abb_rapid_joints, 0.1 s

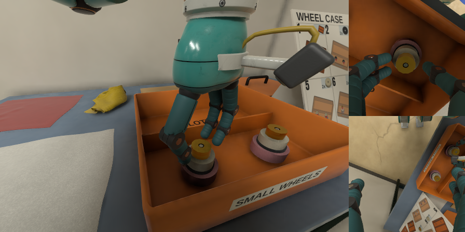R joints 111 52 -49 114 123 -110 7, 293 -83 343, 0 0 -100, 0 100 0, 126, tips 0 -75 146, 12 74 147, -12 74 147. L joints 76 58 -65 136 -96 93 -89, 301 140 71, 1 1 -100, -100 3 -1, 46, tips 0 32 146, 12 -31 147, -12 -31 146. Torso joints 481. Base. Head 45 30. Camera 172 64 201, 61 61 -50, 71 -71 0
T_ROB_R: MoveAbsJ [110.6,51.8,-48.6,114.5,123.1,-109.9,7.4], vmax, fine, tool0;
T_ROB_R: g_MoveTo 126.1;
T_ROB_R: Set_thumb [0.0,-74.9,145.6];
T_ROB_R: Set_index [11.5,73.6,146.7];
T_ROB_R: Set_middle [-11.5,73.6,146.7];
T_ROB_L: MoveAbsJ [76.1,58.2,-64.8,135.9,-96.1,92.5,-89.0], vmax, fine, tool0;
T_ROB_L: g_MoveTo 46.3;
T_ROB_L: Set_thumb [0.0,32.4,145.5];
T_ROB_L: Set_index [11.5,-30.8,146.8];
T_ROB_L: Set_middle [-11.5,-31.2,146.5];
Set_torso [481.4];
Set_base [0.0,0.0,0.0];
Set_head [45.0,30.0];

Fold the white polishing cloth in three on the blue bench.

T_ROB_L: MoveAbsJ [77.5,58.5,-63.5,135.9,-93.7,93.3,-88.8], vmax, fine, tool0;
T_ROB_L: g_MoveTo 46.1;
T_ROB_L: Set_thumb [0.0,32.9,145.5];
T_ROB_L: Set_index [11.5,-31.7,146.7];
T_ROB_L: Set_middle [-11.5,-31.6,146.4];
Set_base [0.1,0.0,0.0];
